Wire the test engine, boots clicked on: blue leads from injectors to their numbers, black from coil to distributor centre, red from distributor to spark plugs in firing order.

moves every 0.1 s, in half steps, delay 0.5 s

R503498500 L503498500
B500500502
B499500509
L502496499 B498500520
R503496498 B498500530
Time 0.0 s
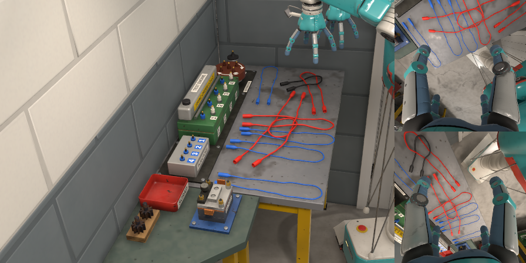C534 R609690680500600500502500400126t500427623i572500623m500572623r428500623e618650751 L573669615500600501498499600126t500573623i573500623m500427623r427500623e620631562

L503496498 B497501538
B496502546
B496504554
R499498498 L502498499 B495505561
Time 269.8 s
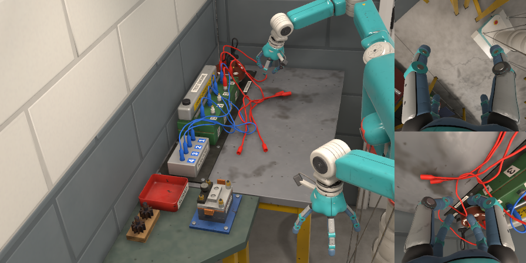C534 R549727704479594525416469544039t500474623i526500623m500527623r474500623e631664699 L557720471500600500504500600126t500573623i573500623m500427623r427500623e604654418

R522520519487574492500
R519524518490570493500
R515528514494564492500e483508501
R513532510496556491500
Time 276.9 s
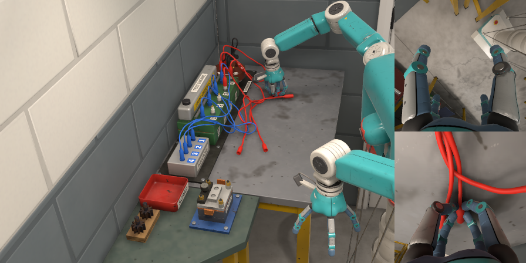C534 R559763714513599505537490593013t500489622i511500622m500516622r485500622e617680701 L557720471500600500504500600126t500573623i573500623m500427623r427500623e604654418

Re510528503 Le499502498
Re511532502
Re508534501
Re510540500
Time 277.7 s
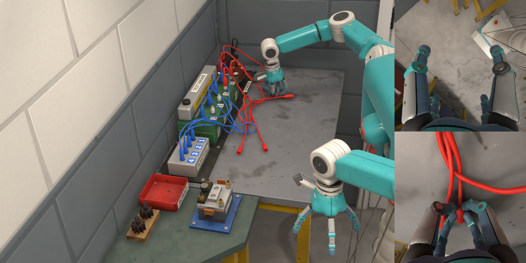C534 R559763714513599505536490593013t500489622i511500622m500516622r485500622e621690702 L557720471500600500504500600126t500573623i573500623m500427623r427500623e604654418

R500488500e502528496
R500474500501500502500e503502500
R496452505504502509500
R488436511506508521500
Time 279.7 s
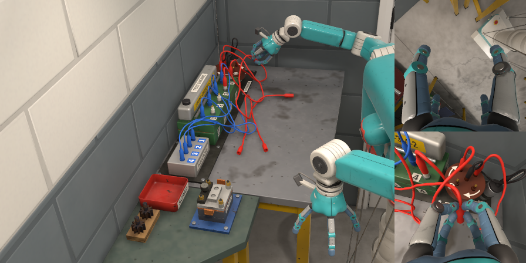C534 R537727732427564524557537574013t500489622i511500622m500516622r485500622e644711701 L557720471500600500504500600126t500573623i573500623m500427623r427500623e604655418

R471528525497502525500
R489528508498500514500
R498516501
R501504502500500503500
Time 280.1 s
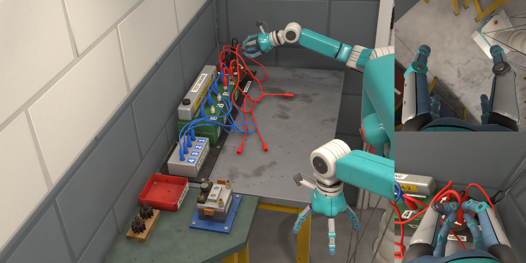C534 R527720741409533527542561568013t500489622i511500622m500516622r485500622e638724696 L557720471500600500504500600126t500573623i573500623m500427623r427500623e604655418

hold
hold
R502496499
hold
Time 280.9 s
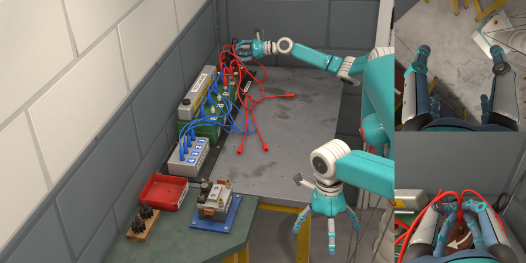C534 R520726747405514527529570565013t500489622i511500622m500516622r485500622e630732692 L557720471500600500504500600126t500573623i573500623m500427623r427500623e604655418

R503516500
R500514500
R500514500
R502516499
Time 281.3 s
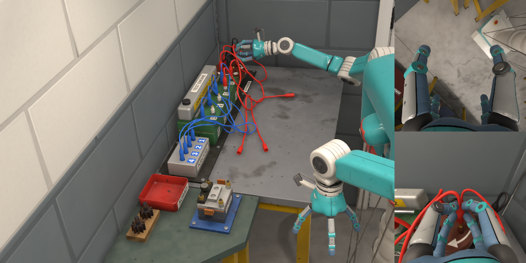C534 R521726747405515527529570565013t500489622i511500622m500516622r485500622e631732692 L557720471500600500504500600126t500573623i573500623m500427623r427500623e604655418

R502518499
R502516499
R502510499
hold
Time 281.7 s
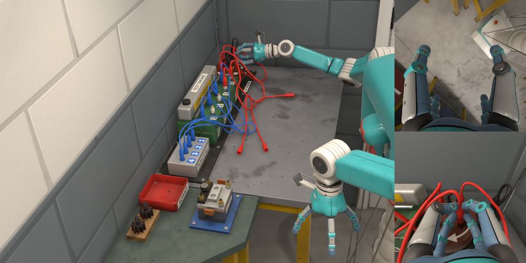C534 R522730747405516527530570564013t500489622i511500622m500516622r485500622e631733691 L557720471500600500504500600126t500573623i573500623m500427623r427500623e604655418

hold
R500524500
R500540500498500494500
R500552500
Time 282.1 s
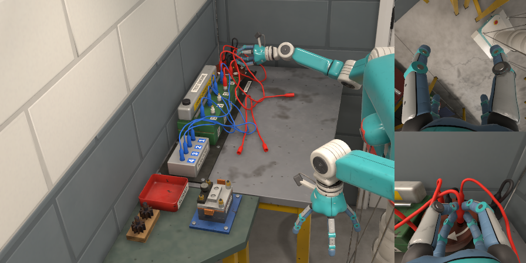C534 R522732747405514527529570565013t500489622i511500622m500516622r485500622e630735690 L557720471500600500504499600126t500573623i573500623m500427623r427500623e604655418

R500558500497498492500
R500560500 L498498504
R500554500
R500528500
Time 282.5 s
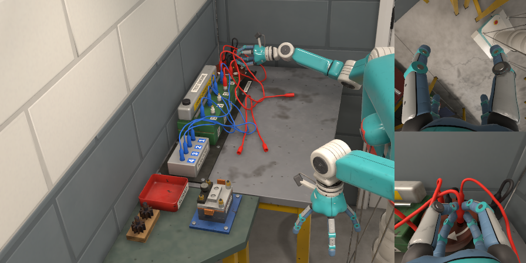C534 R522733747405514527529570565013t500489622i511500622m500516622r485500622e630735689 L557720471500600501504499600126t500573623i573500623m500427623r427500623e604655418

R500500500
R500492500497500492500
R500488500
R500486500
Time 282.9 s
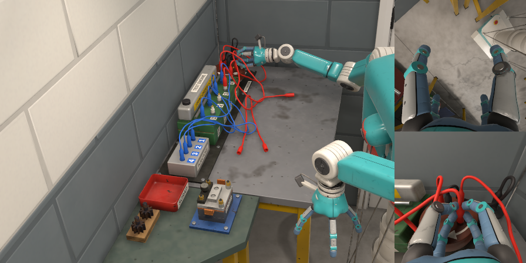C534 R521734747405513528528570565013t500489622i512500622m500516622r485500622e628736688 L558720470500600501504499600126t500573623i573500623m500427623r427500623e604655418

hold
hold
hold
R502490499t500517489i476500483m500473483r526500483
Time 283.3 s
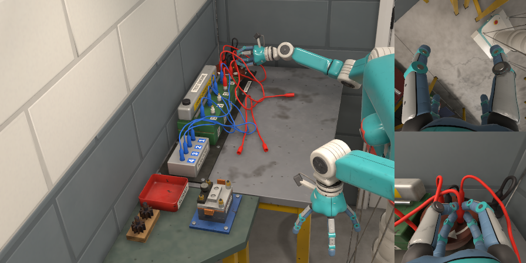C534 R521734747405518527531570564013t500489622i512500622m500516622r485500622e630734690 L557720471500600500504500600126t500573623i573500623m500427623r427500623e604655418

Rt500504495i490500492m500487492r513500492
Rt500490500i508500500m500503499r496500499
R506488498t500485502i515500502m500510501r489500501
R514482495t500484502i516500502m500511501r489500501
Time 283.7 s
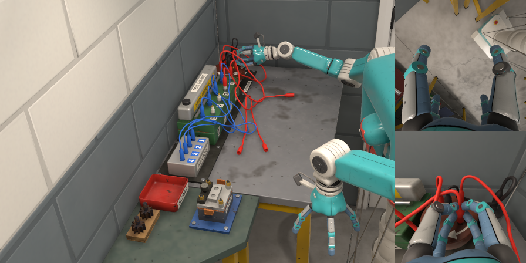C534 R521733747406519527532570564013t500489622i511500622m500516622r485500622e631733691 L557720471500600500504500600126t500573623i573500623m500427623r427500623e604655418

R527488492t500491501i511500502r491500501
R544470489t500497500i504500500m500504500r496500500e554488509
R558450481502500499500t500501500m500501500r499500500
R557444462510498493500m500499500r501500500
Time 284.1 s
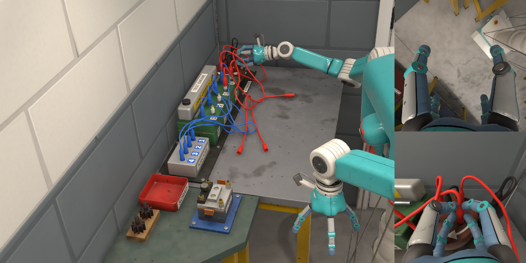C534 R521733747405518527531570564020t500485621i514500621m500518622r482500622e631733691 L557720471500600500504500600126t500573623i573500623m500427623r427500623e604655418

R544452446519494485500
R522470433531490479500
R504488426541486474500
R496500425545484471500
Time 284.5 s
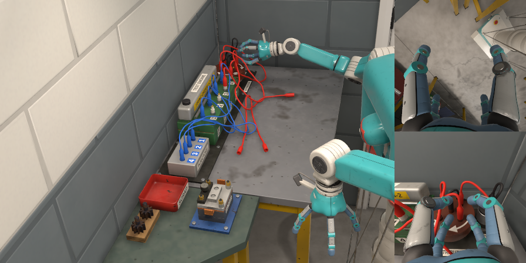C534 R528726745405518527532570564041t500473623i526500623m500527623r473500623e637732692 L557720471500600500504500600126t500573623i573500623m500427623r427500623e604655418

R492502430547480469500
R490504434549478468500
R492506436549476468500e500444523
R492506440549474468500
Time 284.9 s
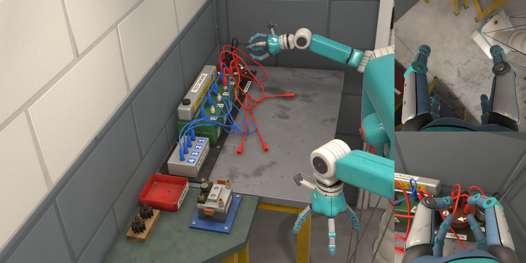C534 R536718732407525526536553577039t500474623i526500623m500526623r474500623e650727693 L557720471500600500504500600126t500573623i573500623m500427623r427500623e604655418

R492504443549470468500
R490506444549468468500
R489506446549466468500
R490506450547464469500e471414515
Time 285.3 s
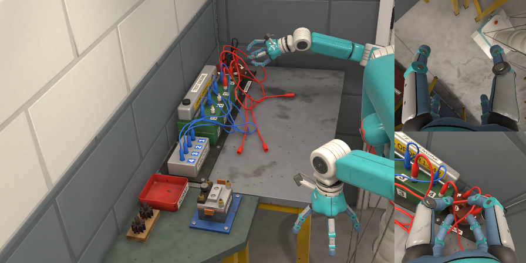C534 R534720717410537524530513594039t500474623i526500623m500526623r474500623e652721696 L557720471500600500504500600126t500573623i573500623m500427623r427500623e604655418

R491504449547462469500e466408511
R491506449545460471500e464406505
R491506452541458471500
R491504462535464476500
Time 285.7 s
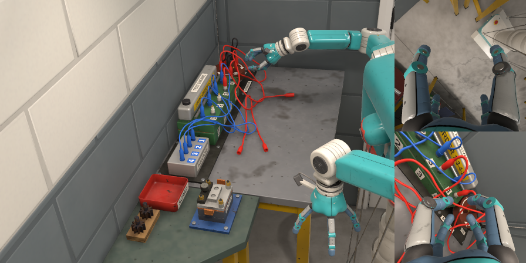C534 R532722705416550521507472596039t500474623i526500623m500526623r474500623e649706701 L557720471500600500504500600126t500573623i573500623m500427623r427500623e604655418

R494504469525470481500
R495502474521474484500
R495502474525472483500
R493504465530462480500
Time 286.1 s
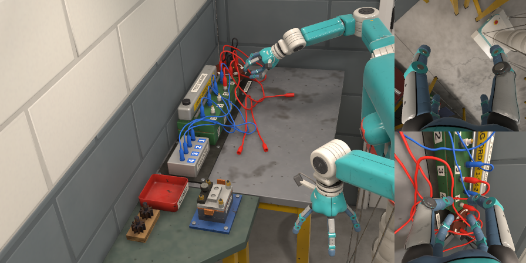C534 R530724693423562517471443577039t500474623i526500623m500526623r474500623e642687704 L557720471500600500504500600126t500573623i573500623m500427623r427500623e604654418

R491508454533452475500
R490508450535446473500
R488508448536444475500
R488508451535444476500
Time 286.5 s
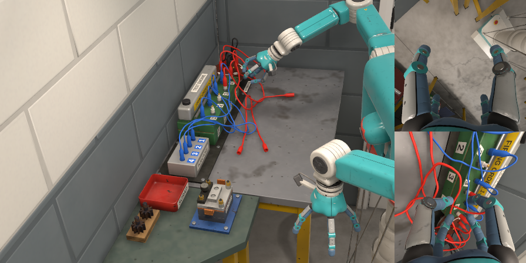C534 R529725687429569514447435555039t500474623i526500623m500526623r474500623e634671701 L557720471500600500504500600126t500573623i573500623m500427623r427500623e604654418

R489508453530442477500
R489508453529442478500
R489508453527440479500
R489510453524440479500
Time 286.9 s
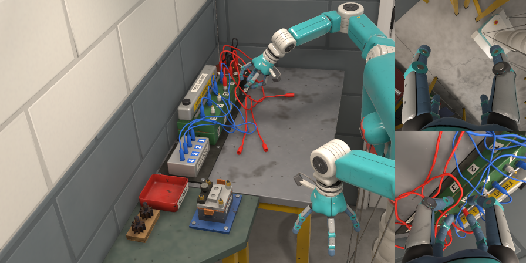C534 R527728677439578509423438515039t500474623i526500623m500526623r474500623e627681703 L557720471500600500504500600126t500573623i573500623m500427623r427500623e604654418

R488510451523438480500
R490512450519438483500
R490512450518438484500
R488514448516436485500
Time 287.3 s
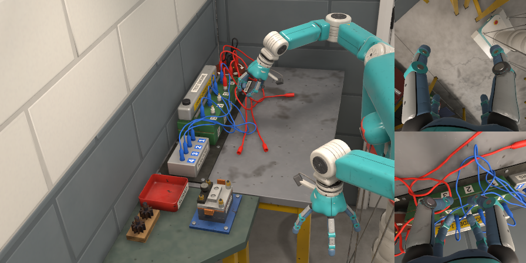C534 R524730666450587504418454466039t500474623i526500623m500526623r474500623e615689701 L557720471500600500504500600126t500573623i573500623m500427623r427500623e604654418

R486514448514436485500
R487516447512438486500
R489518446509438488500
R488522444506438488500
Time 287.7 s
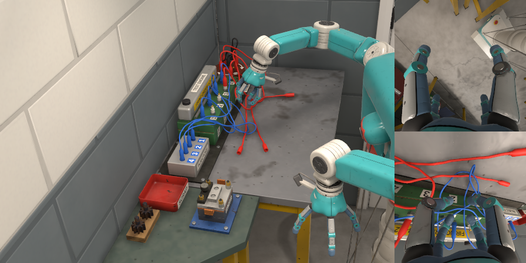C534 R522733655463593498438474426039t500474623i526500623m500526623r474500623e603694697 L557720471500600500504500600126t500573623i573500623m500427623r427500623e604654418

R486526442504438489500
R486530438503440490500
R487536440501446492500
R487542447501454494500
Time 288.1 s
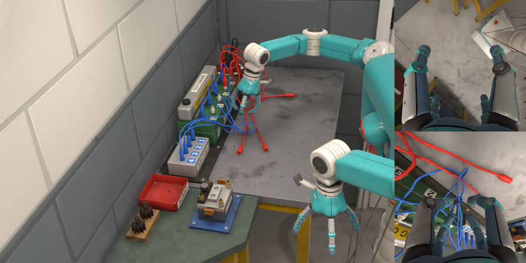C534 R519738644475597493477488403039t500474623i526500623m500526623r474500623e592697690 L557720471500600500504500600126t500573623i573500623m500427623r427500623e604654418

R491542459499462496500
R495534476499474498500
R497522490498486501500
R500510497
